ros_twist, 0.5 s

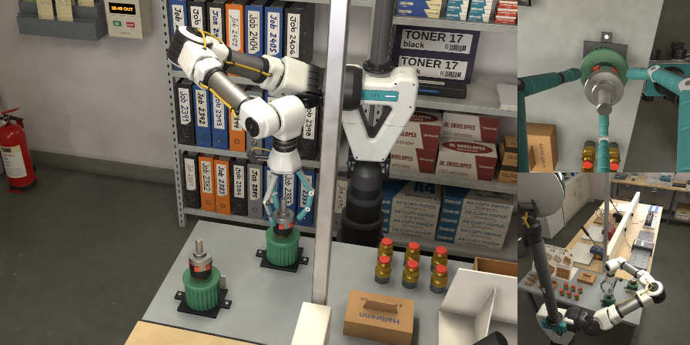R 424 -234 148, 0 0 -100, -86 52 0, 70, tips 0 -41 199, 36 21 199, -35 21 199. Base. Camera 1693 -118 1077, -84 -12 -53, -14 99 0

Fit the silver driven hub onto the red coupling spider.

twist: {linear: {x: -0.032, y: 0.004, z: 0.136}, angular: {x: 0.00, y: 0.00, z: 0.00}}
gripper: {position: 0.080}
thumb: {thumb_x: 0.000, thumb_y: -0.007, thumb_z: 0.000}
index: {index_x: 0.007, index_y: 0.002, index_z: 0.000}
middle: {middle_x: -0.007, middle_y: 0.005, middle_z: 0.000}
cmd_vel: {linear: {x: 0.000, y: 0.000}, angular: {z: 0.000}}
